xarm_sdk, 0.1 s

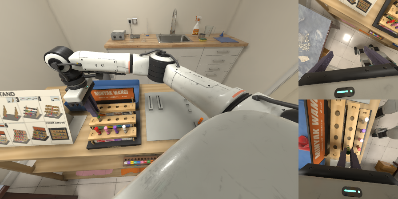R 526 -20 178, 0 0 -100, -84 54 0, 15. L 380 330 324, 0 0 -100, 0 -100 0, 128. Base. Head -37 45. Camera 135 -49 562, 56 -43 -71, -60 -80 0
right.set_servo_cartesian([526.0, -20.2, 177.9, -180.0, -0.2, -122.4])
right.set_gripper_position(97)
left.set_servo_cartesian([380.3, 329.9, 324.1, 180.0, 0.0, 0.0])
left.set_gripper_position(850)
base.move(0.0, 0.0, 0.0)
head.move(-37.1, 45.0)

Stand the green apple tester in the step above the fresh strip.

right.set_servo_cartesian([526.7, -20.9, 177.0, -180.0, -0.1, -122.2])
right.set_gripper_position(0)
left.set_servo_cartesian([380.1, 330.1, 324.1, 180.0, 0.0, 0.1])
base.move(-0.1, 0.0, 0.0)
